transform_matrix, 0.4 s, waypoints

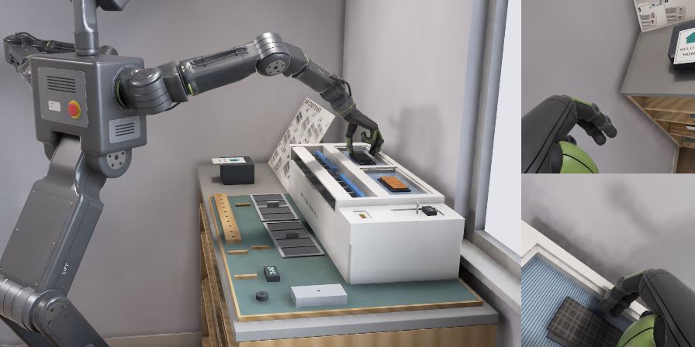R 623 -515 190, 1 0 -100, 71 -71 0, 49, tips 15 15 125, 24 78 125, 6 79 126, -10 41 62, -22 40 57. L 410 249 249, 1 1 -100, -100 1 -1, 47, tips 15 -16 125, 24 -78 126, 6 -78 126, -10 -40 66, -21 -39 59. Base. Camera -1101 -1437 639, 77 58 -26, 61 -80 1
right matrix: 0.708 0.706 0.007 0.623 0.706 -0.708 0.002 -0.515 0.006 0.004 -1.000 0.190; gripper: 0.049; thumb: 0.015 0.015 0.125; index: 0.024 0.078 0.125; middle: 0.006 0.079 0.126; ring: -0.010 0.041 0.062; little: -0.022 0.040 0.057
left matrix: -0.008 -1.000 0.007 0.410 -1.000 0.008 0.005 0.249 -0.005 -0.007 -1.000 0.249; gripper: 0.047; thumb: 0.015 -0.016 0.125; index: 0.024 -0.078 0.126; middle: 0.006 -0.078 0.126; ring: -0.010 -0.040 0.066; little: -0.021 -0.039 0.059
base: 0.000 0.000 0.000

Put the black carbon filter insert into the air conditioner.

right matrix: 0.708 0.706 0.008 0.623 0.706 -0.708 0.002 -0.515 0.007 0.005 -1.000 0.193; gripper: 0.039; thumb: 0.015 0.022 0.125; index: 0.024 0.072 0.125; middle: 0.006 0.071 0.126; ring: -0.010 0.040 0.067; little: -0.021 0.039 0.059
left matrix: -0.008 -1.000 0.008 0.409 -1.000 0.008 0.005 0.250 -0.005 -0.008 -1.000 0.249; thumb: 0.015 -0.015 0.125; index: 0.024 -0.079 0.126; middle: 0.006 -0.079 0.126; ring: -0.010 -0.041 0.066
